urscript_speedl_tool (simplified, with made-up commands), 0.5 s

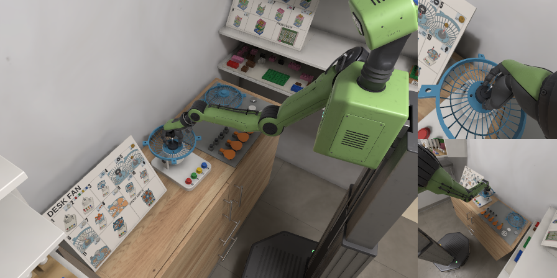R -148 1096 963, -7 99 -12, -92 -2 39, 23, tips 6 17 125, 24 66 124, 6 44 69, -10 41 62. Base. Camera 2041, 1 74 67, 100 -1 0

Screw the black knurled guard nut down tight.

speedl(in_tool([0.000, 0.000, 0.000, 0.00, 0.00, 0.00]), a=5)
rq_move(177)
set_thumb([0.003, -0.037, 0.004])
set_index([-0.014, 0.036, 0.006])
set_middle([0.000, 0.000, 0.003])
set_ring([0.000, 0.000, 0.000])
set_base([0.000, 0.000, 0.000])
